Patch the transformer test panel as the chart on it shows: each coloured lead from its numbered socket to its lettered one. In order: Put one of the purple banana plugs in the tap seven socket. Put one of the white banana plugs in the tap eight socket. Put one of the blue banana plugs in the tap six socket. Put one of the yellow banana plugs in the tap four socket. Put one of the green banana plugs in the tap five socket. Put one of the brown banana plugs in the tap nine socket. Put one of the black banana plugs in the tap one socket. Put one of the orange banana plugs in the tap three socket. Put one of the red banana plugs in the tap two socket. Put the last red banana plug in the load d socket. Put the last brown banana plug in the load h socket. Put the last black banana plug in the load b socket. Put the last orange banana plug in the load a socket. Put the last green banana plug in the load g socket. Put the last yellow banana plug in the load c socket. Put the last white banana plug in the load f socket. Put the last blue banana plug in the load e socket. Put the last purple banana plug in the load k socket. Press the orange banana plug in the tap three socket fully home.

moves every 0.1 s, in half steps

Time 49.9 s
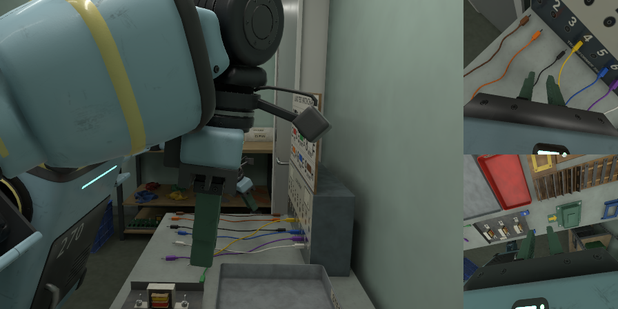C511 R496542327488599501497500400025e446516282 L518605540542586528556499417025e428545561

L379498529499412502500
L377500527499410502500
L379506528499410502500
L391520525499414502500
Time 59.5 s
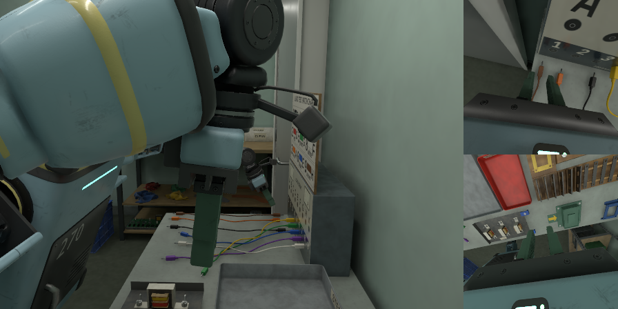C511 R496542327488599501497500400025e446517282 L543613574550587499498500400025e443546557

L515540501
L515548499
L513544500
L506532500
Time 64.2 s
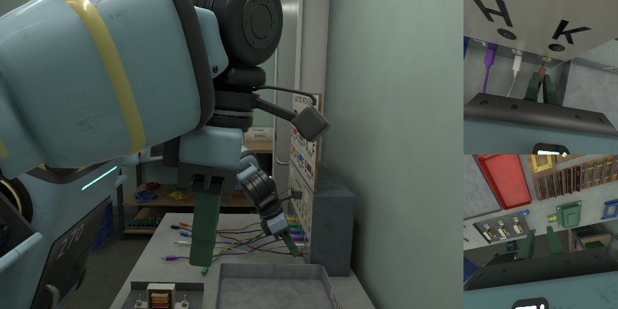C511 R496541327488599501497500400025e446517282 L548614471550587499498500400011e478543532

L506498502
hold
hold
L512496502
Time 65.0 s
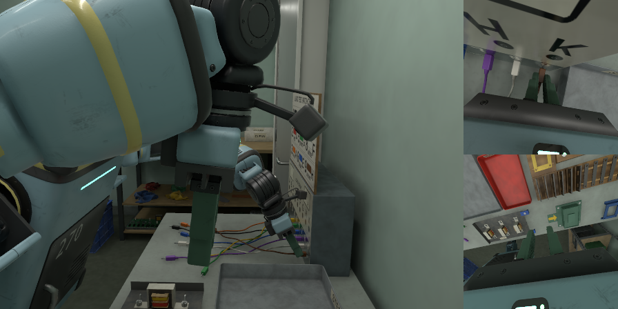C511 R495541327488599501497500400025e446517282 L551614471548587499498500400011e479543530

L522498503
L505498504
L495496503e493494508
L493496502e494494506
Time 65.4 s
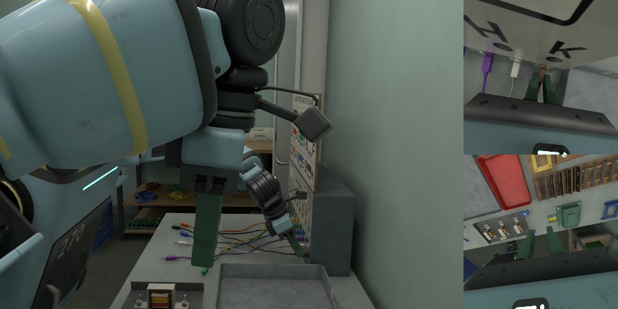C511 R496542327488599501497500400025e446517282 L551614471550587499498500400011e479543531

L493496502e497496503
hold
hold
L493496502500500500511
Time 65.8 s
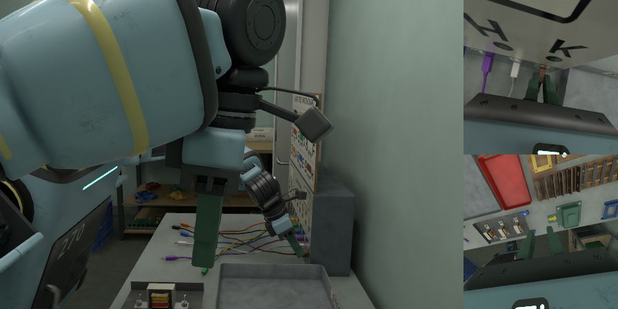C511 R496542327488599501497500400025e446517282 L551614471551586499498500400011e479543531

hold
hold
hold
L498498499
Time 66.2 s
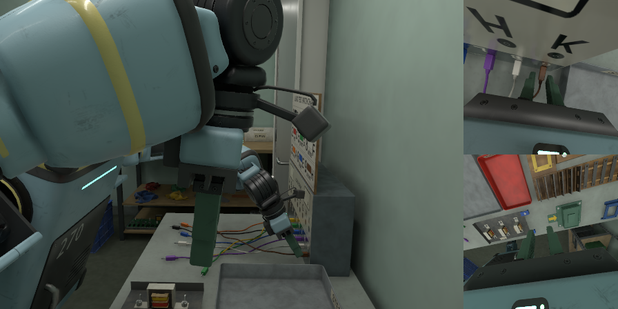C511 R496542327488599501497500400025e446517282 L550613471551586499498500400022e478543531

L483486501
L466472506500500500503
L458466530
L461470561
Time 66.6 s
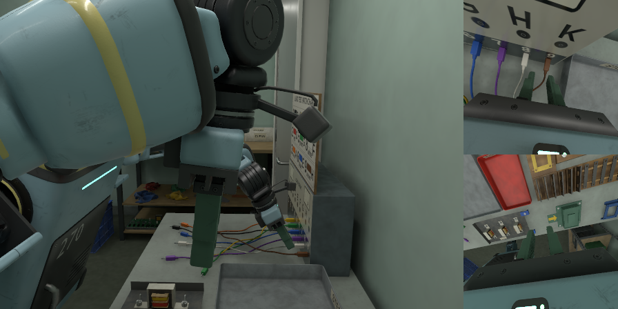C511 R496542327488599501497500400025e446517282 L543608476551586499498500400025e474541536

L474480597e429490561
L489490623500502500497e418496563
L496496633e413504560
L497498636502502501500e419510549
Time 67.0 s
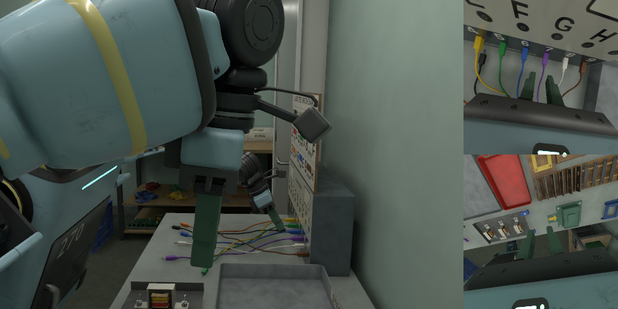C511 R496542327488599501497500400025e446517282 L541606502550586498497500400022e457540550

L497494636e424506540
L496498633
L497498630500502500500
L497500623500502500497
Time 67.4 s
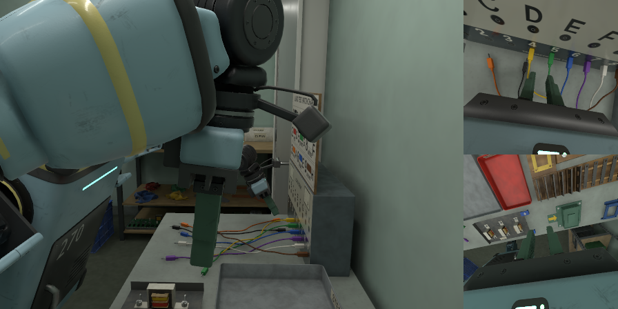C511 R496541327488599501497500400025e446517282 L540605530550586497495499400022e442542557

L497516592
L501526555
L501520523502500501500
hold
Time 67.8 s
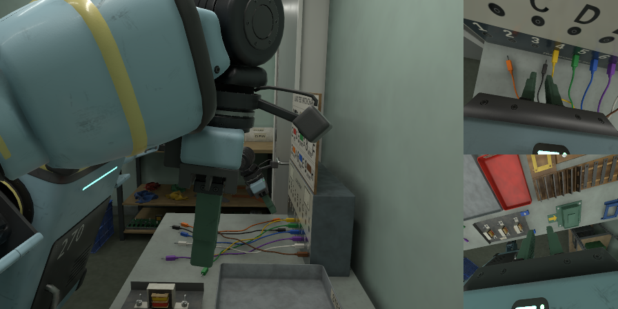C511 R496542327488599501497500400025e446517282 L540609540550587497495500400019e439544558

L500500500
hold
hold
L498514499501502485500
L496530499498504474500
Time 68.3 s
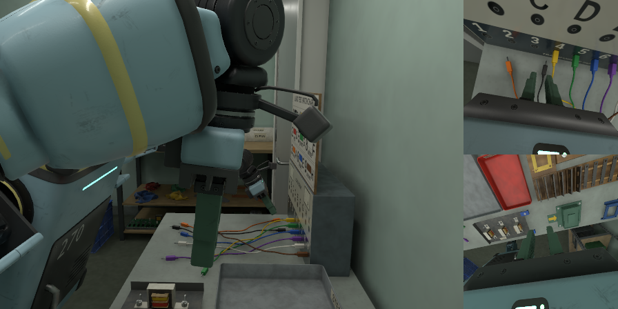C511 R496542327488599501497500400025e446517282 L540611540556583497494501400019e437545559

L494548500499504479500
L499554497
L511548487499502497500
L522534478e537498489
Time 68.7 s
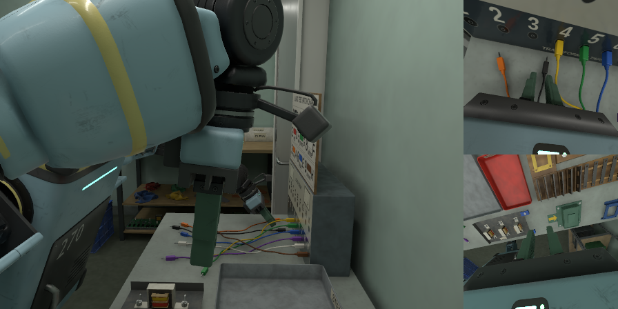C511 R496542327488599501497500400025e446517282 L541621539561579495492500400019e437547559

L528520484
L530510493
L519514500
L509510499500498500481
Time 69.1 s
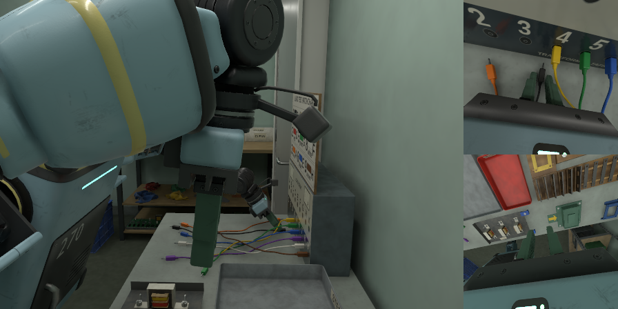C511 R496542327488599501497500400025e446516282 L546624537561579495492500400019e444547556

L502508501
L500504500500500500500
hold
hold
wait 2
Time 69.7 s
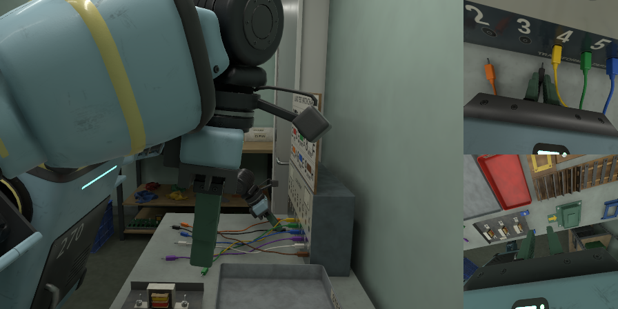C511 R496542327488599501497500400025e446516282 L546624537562579495493500400011e444547556

L486486516
L473470537
L480460573500498500500
L492462607500496500500
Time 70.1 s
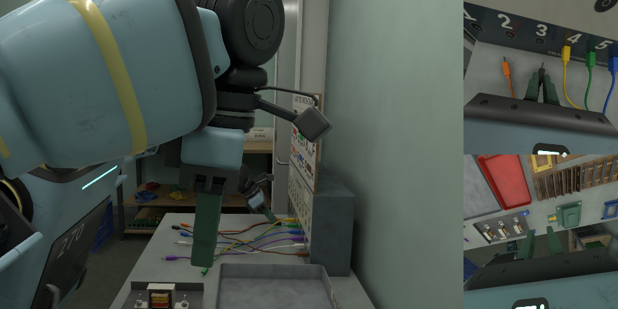C511 R496542327488599501497500400025e446516282 L542619545561579496493500400011e438546558

L503468625500494500500
L510474621501494498500
L524482588501496498500
L531490546
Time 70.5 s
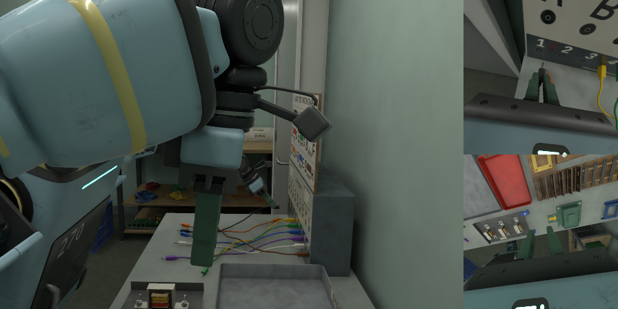C511 R496541327488599501497500400025e446516282 L545614569562578498497499400011e438547558

L523496518502498501500
hold
L502500501
hold
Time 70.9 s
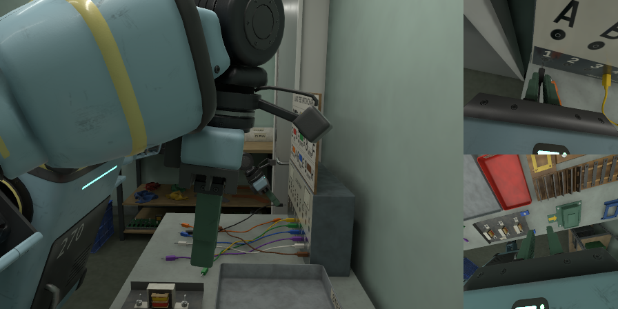C511 R496542327488599501497500400025e446516282 L548613571562578499498500400011e441547557

hold
hold
L504502499
L509502499
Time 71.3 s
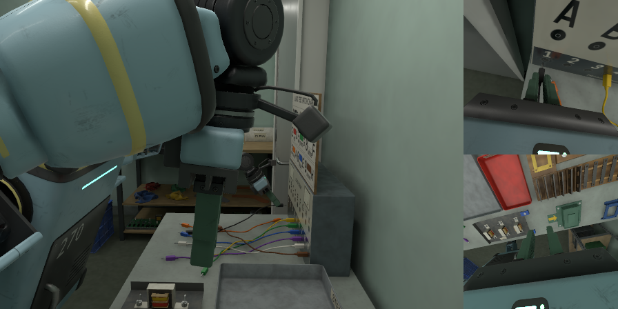C511 R496542327488599501497500400025e446516282 L548613571562578499498500400011e441547557

L511502497
L513500500
L513500500
L513500500e515494494
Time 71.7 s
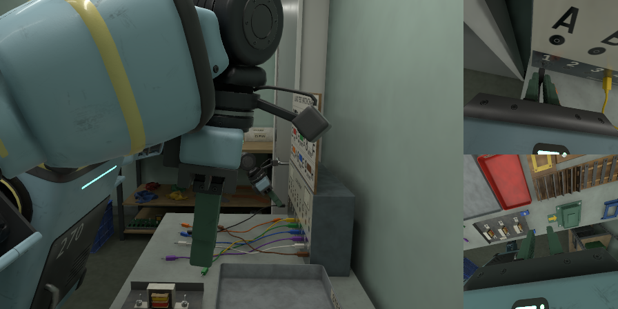C511 R496541327488599501497500400025e446516282 L550613571561579499498500400011e444547556

hold
hold
hold
hold
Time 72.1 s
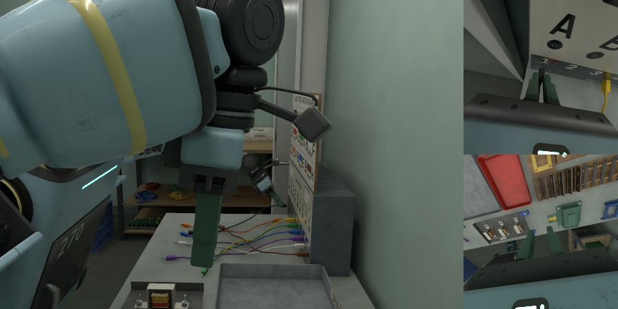C511 R496542327488599501497500400025e446516282 L551613571562579498497500400011e445546556

hold
L510502501
L518502502
L525502502
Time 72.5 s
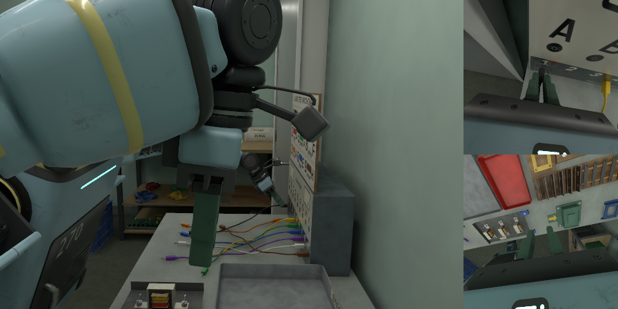C511 R495541327488599501497500400025e446516282 L552613571561579498497500400011e447547555

L529502501
L527502502
L518502502
L508502503
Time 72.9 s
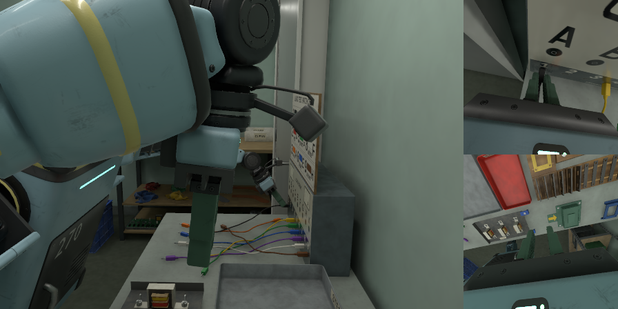C511 R495541327488599501497500400025e446516282 L553613571561580498497500400011e449547554

L497502503
L497502503
L497500501
hold
hold
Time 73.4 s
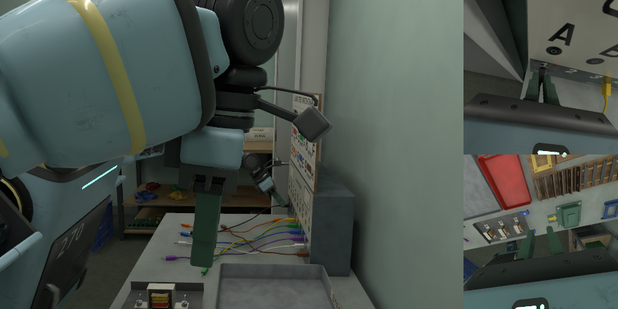C511 R496542327488599501497500400025e446516282 L553613571562578499497500400011e447547555

L497500501498500499511
hold
hold
hold
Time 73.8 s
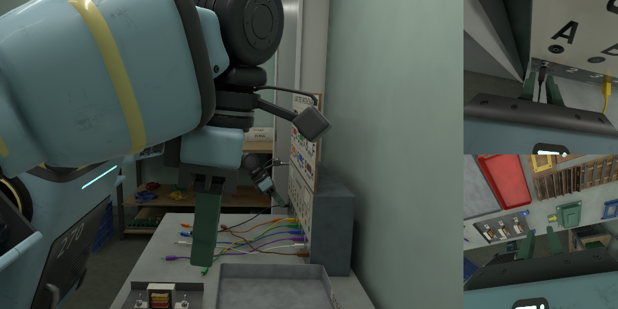C511 R496541327488599501497500400025e446516282 L553613571562578498498499400022e447547555

L494494500
L479482499
L462470494502496501503
L452464480501488504500
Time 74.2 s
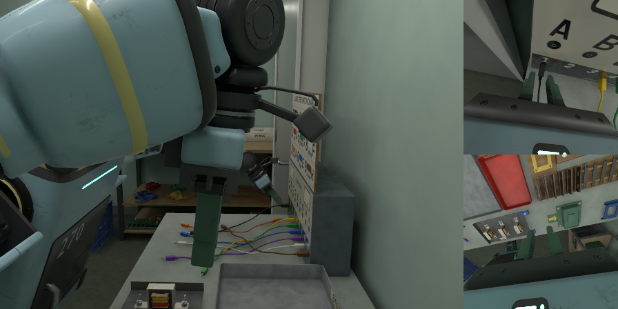C511 R496542327488599501497500400025e446516282 L548610571562578499499500400025e441546557

L458476463499476510500
L473500449498466514500
L486520447497458516500
L495530465498464514500
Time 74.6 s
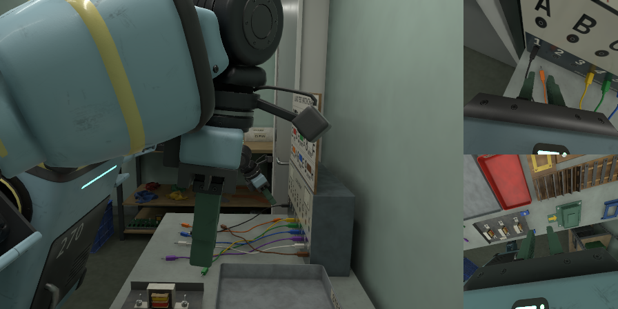C511 R496542327488599501497500400025e446516282 L542609561553584512522500402025e437544559

L498534487496474511500e530494491
L499524497498486506500
L499508502499494502500
hold
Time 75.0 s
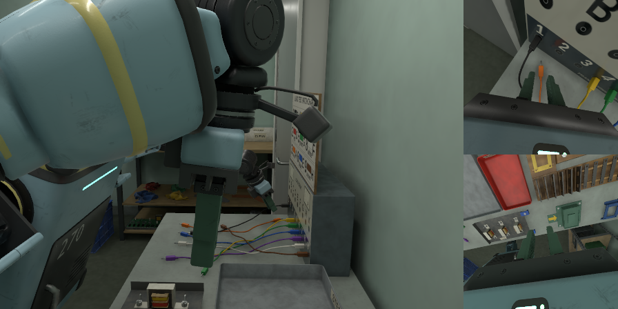C511 R496542327488599501497500400025e446517282 L541613560547586517534500406025e441543557

L500500500
hold
hold
hold
L508518501500484500500
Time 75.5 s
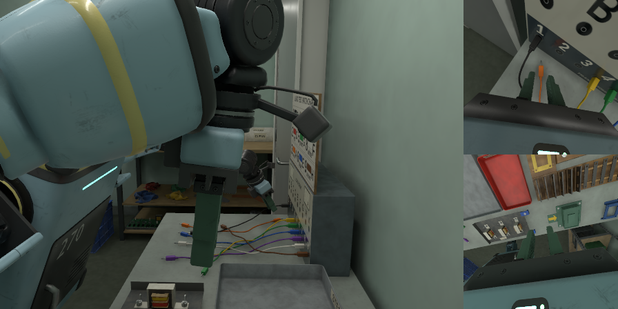C511 R496542327488599501497500400025e446517282 L541614560547586518535500406025e441543557

L518536504497472501500
L518548504497476501500
L513546504500484500500
L506534502
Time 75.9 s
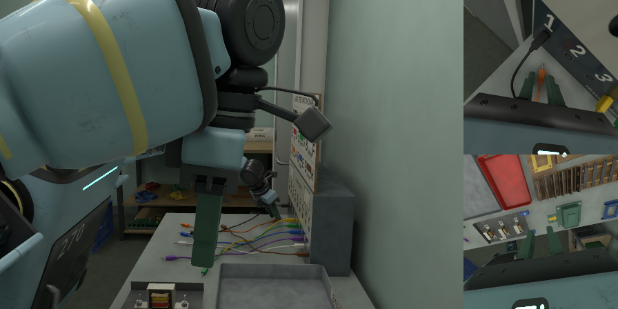C511 R496542327488599501497500400025e446517282 L545623560543587524549500413025e449545554

L502520501500498500475
L498510499
L500504500
L500502500
L500502500
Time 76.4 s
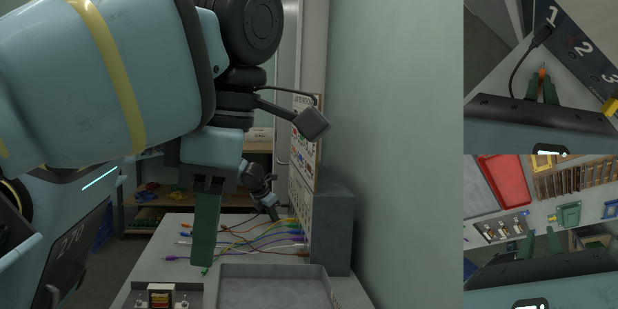C511 R496542327488599501497500400025e446517282 L545625561543587525550500413011e450546553

hold
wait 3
L496484499500502500500
L494466494500508500500
L494454475501528498500
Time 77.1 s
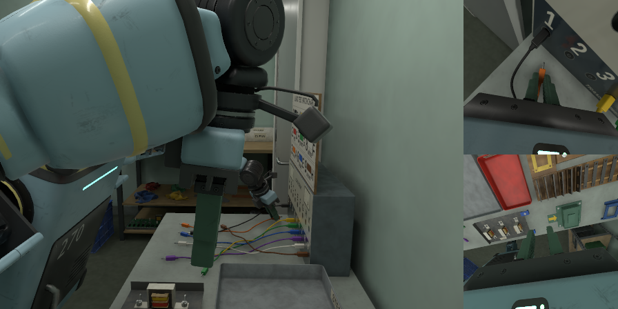C511 R496542327488599501497500400025e446517282 L544621560544587523548500412011e448545555

L493456451501550498500
L497464440501564498500e471488511
L505476441501564498500
L518486459500546500500
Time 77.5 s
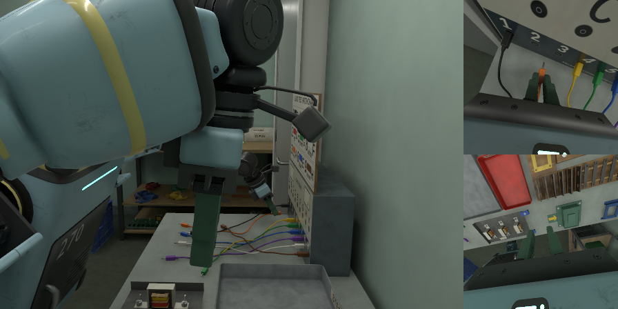C511 R496542327488599501497500400025e446517282 L543614549551586504508500400011e442543557

L526494479500522500500
L520498492500508500500
hold
hold
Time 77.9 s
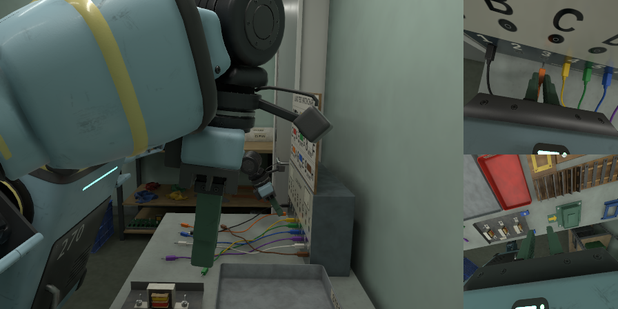C511 R496542327488599501497500400025e446517282 L547613546551586498497500400011e446543556

hold
hold
hold
L501502503
L503502505
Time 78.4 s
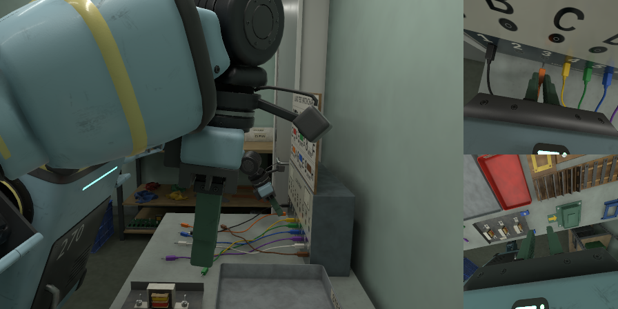C511 R496542327488599501497500400025e446517282 L547613546551586499498500400011e446543556

L507502504
L510502501
L513500500
L513500500
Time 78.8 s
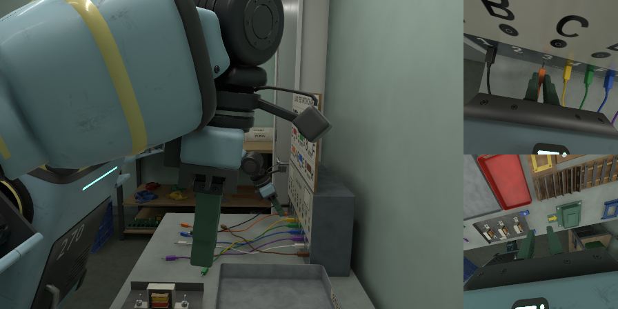C511 R496542327488599501497500400025e446517282 L549614546551586498498500400011e447543555

hold
hold
hold
L513498500
L521498499
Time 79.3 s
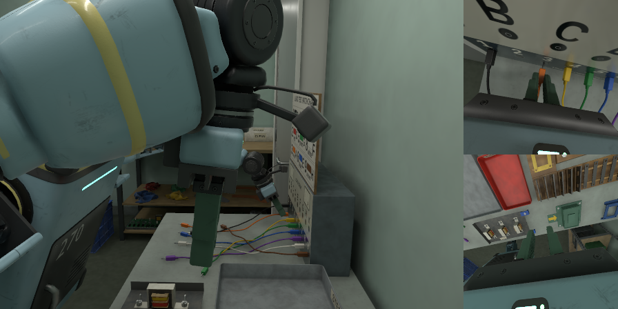C511 R496541327488599501497500400025e446517282 L549614547550587498497500400011e449543554

L530498499
L531498502
L520498502
L512498502
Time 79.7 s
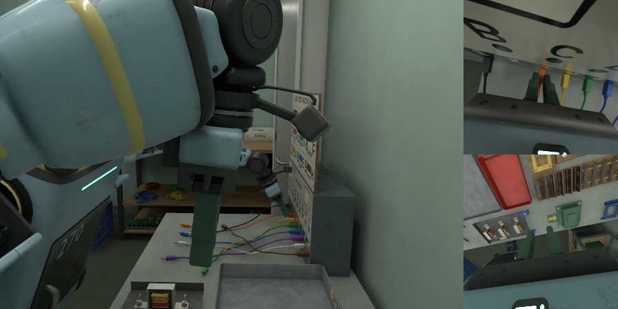C511 R495541327488599501497500400025e446517282 L553614546549587498497499400011e452543552

L501498503
L491496503
L489496503
L489496503
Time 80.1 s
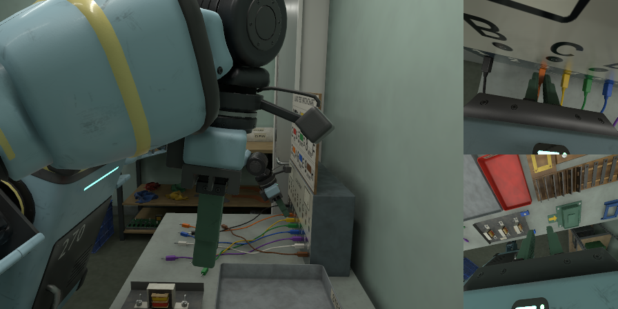C511 R496542327487599501497500400025e446517282 L553614546551586498497500400011e451544553

hold
hold
hold
R509508492499510496500 L491496501502498501511
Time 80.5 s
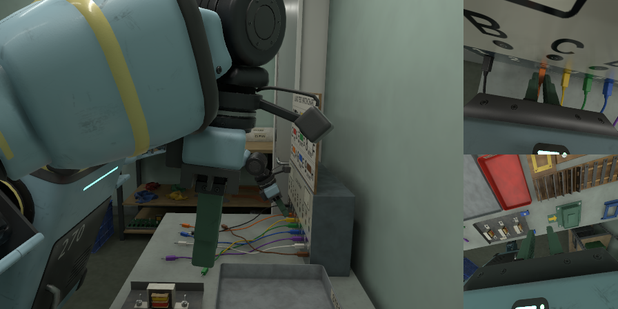C511 R496542327488599501497500400025e446517282 L552614546551586498497500400011e450544553

R525520483499524491500 L489494503502498501513
R545538471496540486500 L481484500500500500500
R564552460496554482500 L470476501
R576560454493566477500e498516493 L459462497499500502500
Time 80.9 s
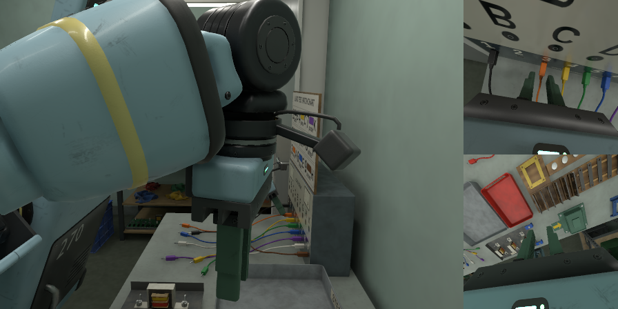C511 R505549321497600500470499405025e446520281 L548611547551586499498500400024e446543555

R582564449489572475500e501512496 L448446491500500506500
R585566448485572476500 L444428479501500515500
R587568447482574479500 L442416464501500523500
R590568445479574480500 L443408456499500527500
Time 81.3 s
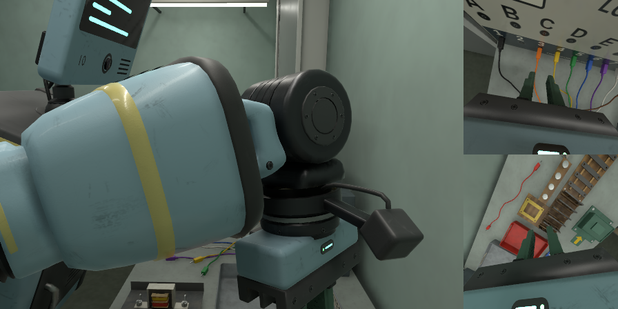C511 R523563310511599487425499433025e449523282 L536597542542591499498500400024e438540558

R589566447476574484500 L443406456501502528500
R587566447473574487500 L443404456501502528500e508470494
R584564450473572491500 L443408456501500530500e514464490
R574560455477562494500 L450418460500500525500e518464489
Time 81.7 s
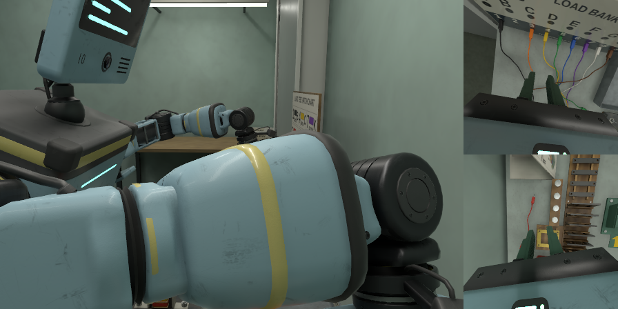C511 R541577299506593464402500481025e464524292 L524576533524597500497500400024e438535558

R559556461480550498500 L456432467501500523500
R550550462482544498500 L460432468499500521500
R540568456485536499500 L453422463499500523500
R525592449490526499500 L446414459499502527500
